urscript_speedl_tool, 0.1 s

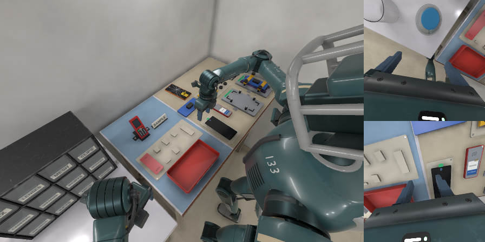R 105 608 533, 0 100 0, 65 0 76, 57. L -123 515 76, 0 100 -1, 44 1 90, 110. Base. Camera 715, 0 78 63, 100 0 0

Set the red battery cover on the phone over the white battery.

speedl(in_tool([0.046, -0.273, 0.010, 0.00, 0.00, 0.00]), a=5) # right
rq_move(124) # right
speedl(in_tool([0.000, 0.000, 0.000, 0.00, 0.00, 0.00]), a=5) # left
rq_move(0) # left
set_base([0.000, 0.000, 0.00])
